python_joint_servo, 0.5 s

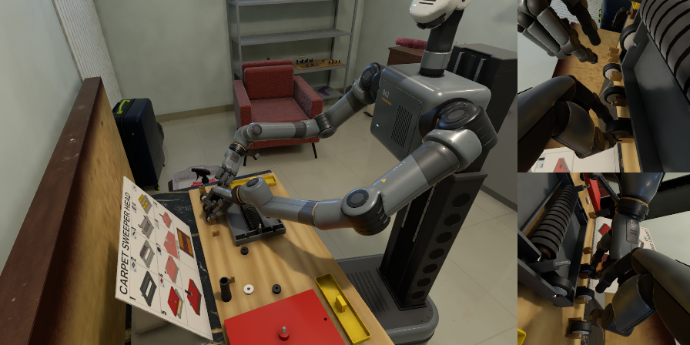R joints 22 30 -16 90 72 -50 -85, 675 -150 87, 64 15 -75, 5 97 23, 13, tips 17 26 123, 25 67 125, 6 44 74, -13 41 66. L joints 55 25 -80 66 -10 -24 42, 713 -38 53, 66 14 -74, -42 88 -21, 3, tips 17 -32 124, 25 -60 125, 6 -44 75, -13 -40 66. Torso joints 632. Base. Camera 633 766 748, -10 -82 -56, -99 13 -3
right.servo_j([0.393, 0.516, -0.284, 1.578, 1.250, -0.878, -1.480])
right.gripper.move(0.013)
right.move_thumb(0.017, 0.026, 0.123)
right.move_index(0.025, 0.067, 0.125)
right.move_middle(0.006, 0.044, 0.074)
right.move_ring(-0.013, 0.041, 0.066)
left.servo_j([0.958, 0.442, -1.394, 1.150, -0.174, -0.416, 0.728])
left.gripper.move(0.003)
left.move_thumb(0.017, -0.032, 0.124)
left.move_index(0.025, -0.060, 0.125)
left.move_middle(0.006, -0.044, 0.075)
left.move_ring(-0.013, -0.040, 0.066)
torso.move(0.632)
base.move(0.000, 0.000, 0.000)

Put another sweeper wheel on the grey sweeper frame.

right.servo_j([0.595, 0.465, -0.291, 1.271, 1.316, -0.863, -1.616])
right.move_middle(0.006, 0.044, 0.075)
left.servo_j([0.956, 0.442, -1.393, 1.151, -0.176, -0.417, 0.728])
left.gripper.move(0.000)
left.move_thumb(0.018, -0.045, 0.120)
left.move_index(0.024, -0.048, 0.120)
left.move_middle(0.006, -0.044, 0.071)
left.move_ring(-0.013, -0.040, 0.062)
